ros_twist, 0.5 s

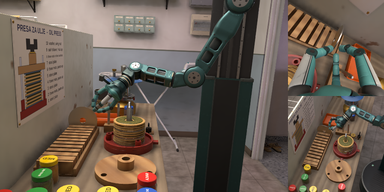R 208 -551 102, 18 -68 -71, -97 -25 -1, 18, tips 0 -17 152, 15 9 152, -15 9 153. Base. Camera 1172 -85 374, -95 -25 -20, -26 96 4

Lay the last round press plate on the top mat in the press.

twist: {linear: {x: 0.016, y: -0.046, z: -0.050}, angular: {x: 0.00, y: 0.00, z: 0.02}}
gripper: {position: 0.007}
thumb: {thumb_x: 0.000, thumb_y: 0.013, thumb_z: 0.000}
index: {index_x: -0.011, index_y: -0.005, index_z: 0.000}
middle: {middle_x: 0.012, middle_y: -0.008, middle_z: 0.001}
cmd_vel: {linear: {x: 0.000, y: 0.000}, angular: {z: 0.000}}
